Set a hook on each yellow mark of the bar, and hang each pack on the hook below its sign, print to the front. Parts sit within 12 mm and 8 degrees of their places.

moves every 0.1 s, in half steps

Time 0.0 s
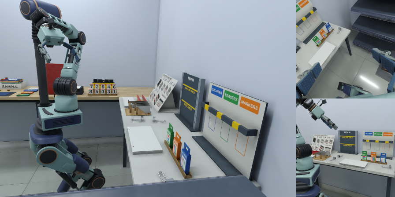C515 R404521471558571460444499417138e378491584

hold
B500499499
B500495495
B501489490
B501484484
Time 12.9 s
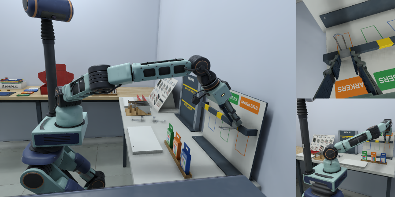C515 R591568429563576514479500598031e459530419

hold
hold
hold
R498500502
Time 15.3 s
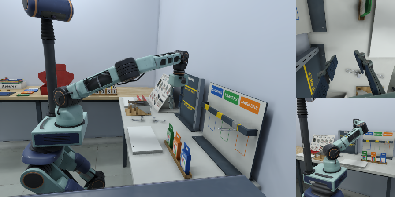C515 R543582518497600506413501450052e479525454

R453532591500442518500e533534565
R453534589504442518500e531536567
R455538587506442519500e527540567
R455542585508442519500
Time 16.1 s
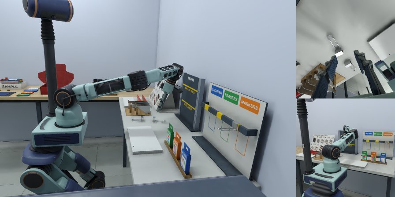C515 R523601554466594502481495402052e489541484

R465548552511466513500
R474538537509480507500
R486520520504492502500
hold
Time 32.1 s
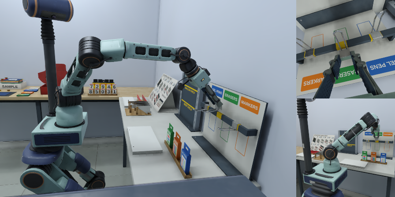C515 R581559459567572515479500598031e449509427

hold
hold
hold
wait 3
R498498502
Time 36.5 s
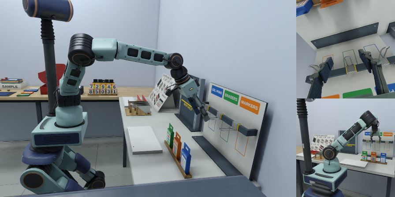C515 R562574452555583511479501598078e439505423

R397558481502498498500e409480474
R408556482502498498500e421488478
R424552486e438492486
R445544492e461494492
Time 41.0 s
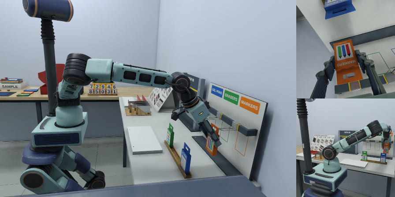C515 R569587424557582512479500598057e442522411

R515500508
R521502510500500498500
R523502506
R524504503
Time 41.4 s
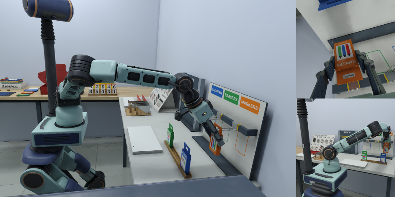C515 R574588425558581512479500598057e445523412

R525506505
R527506505
R527504505
R531504507
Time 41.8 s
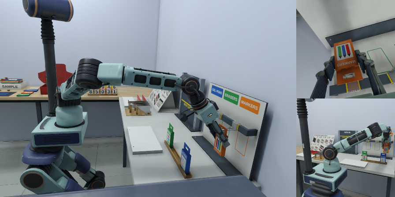C515 R580589427557581512479500598057e451526415

R531500507
R523502504
R510504501
hold
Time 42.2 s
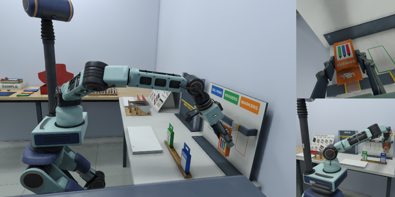C515 R584590427558581512479500598057e455528417

hold
hold
R500500500502500500521
hold
R500500500500500500500
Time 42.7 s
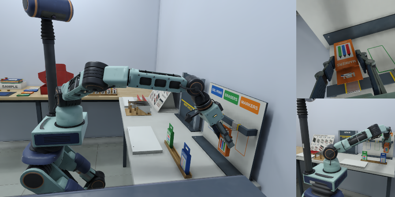C515 R584590427558581513479500598061e455528417

hold
hold
hold
R490498499e489500491
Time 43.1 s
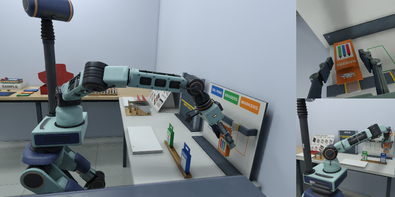C515 R584590427558581512479500598078e455528417

R469492495e470490483
R444486488e445474476
R420482488e423460472
R402484488e406456470
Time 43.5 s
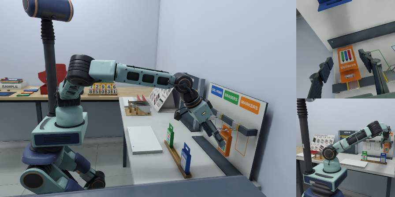C515 R570587425558581512480500598078e444523412

R390488490e395458473
R390498492500498500500
R401508492
R421516494502498500500
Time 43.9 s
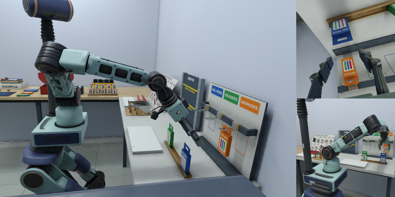C515 R548587423559580512479500598078e422514408

R447520496
R472518499
hold
R498502500
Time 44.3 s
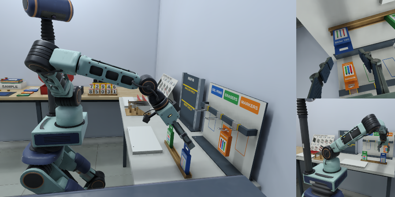C515 R542590423559580513479500598078e415513407

hold
hold
R502518500
R502538500e509516491
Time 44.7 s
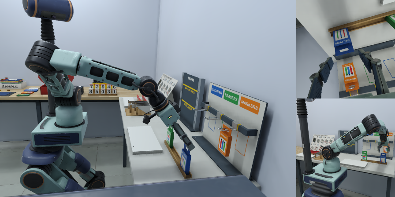C515 R543592423559580513479500598078e416514407

R504556500
R504562498
R504560500
R504556502
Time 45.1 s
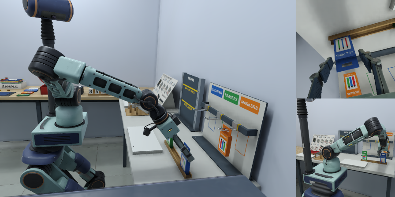C515 R543605423559580513479499598078e419518405

R502544502
R502530502
R500514498
hold
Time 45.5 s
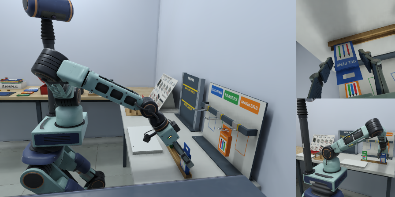C515 R544611423559580513479499598078e422520404

hold
hold
R500500500500500500478
hold
hold
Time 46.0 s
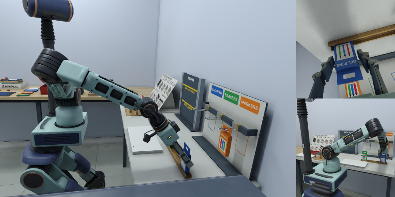C515 R544611423559580513479499598064e422520404

hold
hold
hold
R500488500e496504496
R500468500
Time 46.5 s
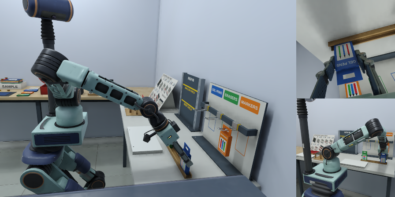C515 R544610423559580513479499598057e421520404

R502452518
R508448553
R515454589
R517466607e536444555
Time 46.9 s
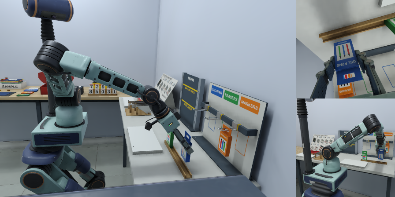C515 R545601430559580513479499598057e423512410

R520470616e541446562
R521474620e543448568
R523474620e546454570
R522476616
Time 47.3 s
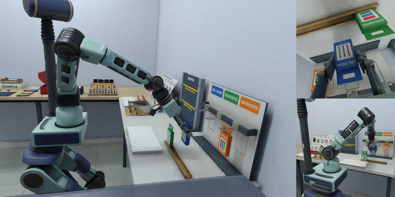C515 R550594458559580513479500598057e432500424

R524474610
R524476598
R522478578
R520482554
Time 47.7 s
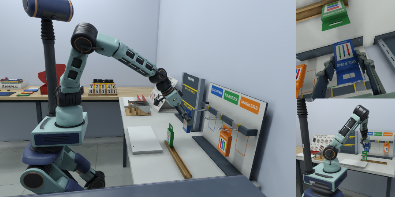C515 R555589479558580512479500598057e440495438

R513486531
hold
R502498500
hold
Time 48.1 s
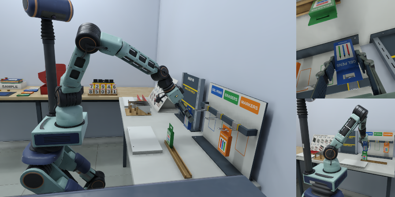C515 R556587483558580512479500598057e442495440

hold
R500500500
R502500500e501504492
R510502501500500498500
R518502502
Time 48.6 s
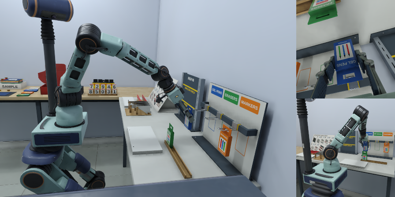C515 R557587483559580513479500598057e443496439

R525502505
R525502505
R524504503
R525506505
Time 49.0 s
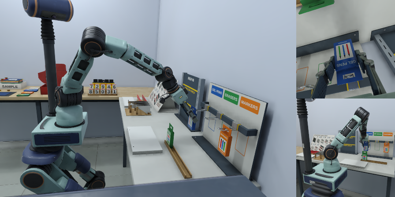C515 R563588484559580513479500598057e448498439

R527506505
R527504507
R529502505
R531500505
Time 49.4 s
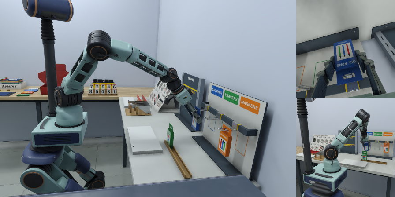C515 R569589485559580513479500598057e453502440

R523502504
R510504503
hold
hold
